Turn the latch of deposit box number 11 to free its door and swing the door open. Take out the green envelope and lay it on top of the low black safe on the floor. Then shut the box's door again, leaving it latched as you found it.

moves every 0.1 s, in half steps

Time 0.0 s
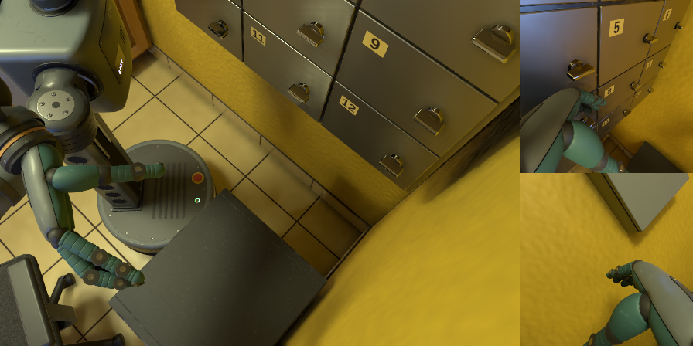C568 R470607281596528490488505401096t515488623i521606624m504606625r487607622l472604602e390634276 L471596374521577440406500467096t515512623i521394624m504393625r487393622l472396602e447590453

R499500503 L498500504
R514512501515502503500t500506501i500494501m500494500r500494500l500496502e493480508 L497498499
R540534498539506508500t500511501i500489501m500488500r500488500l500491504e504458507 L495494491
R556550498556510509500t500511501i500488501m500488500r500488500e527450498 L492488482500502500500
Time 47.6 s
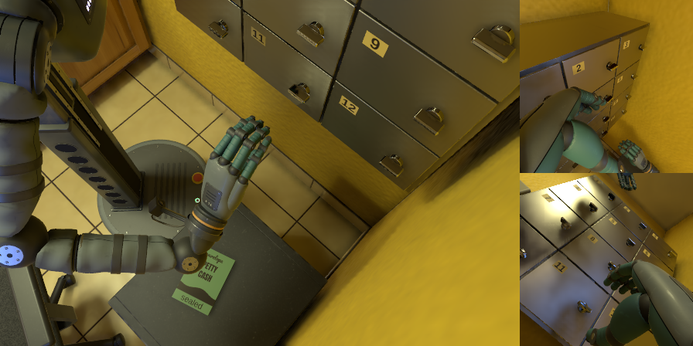C568 R499655329564514576495403522070t515504625i521589625m504590626r488590621l472592608e412652286 L465534357516577439403500474096t515512623i521394624m504393625r487393622l472396602e440540431

hold
hold
hold
hold
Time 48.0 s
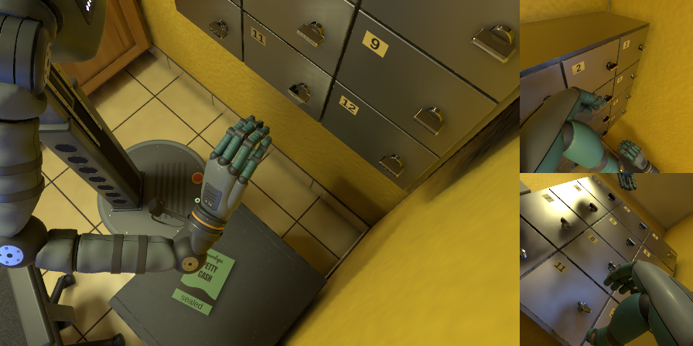C568 R499655329564514576495403522069t515504625i521589625m504589626r488590621l472592608e412652286 L465534357516577439403500474096t515512623i521394624m504393625r487393622l472396602e440540431

hold
hold
hold
hold
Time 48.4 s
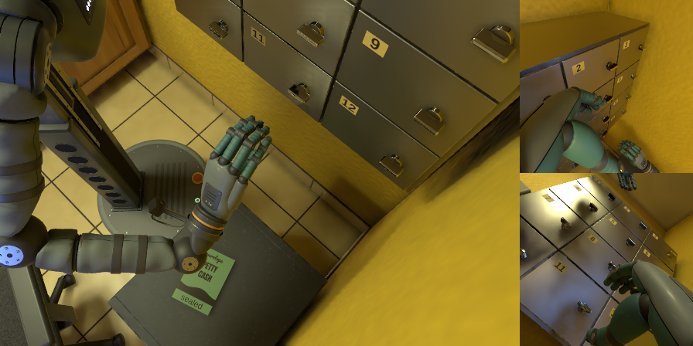C568 R499655329564514576495403522069t515504625i521589625m504589626r488590621l472592608e412652286 L465534357516577439403500474096t515512623i521394624m504393625r487393622l472396602e440540431

done
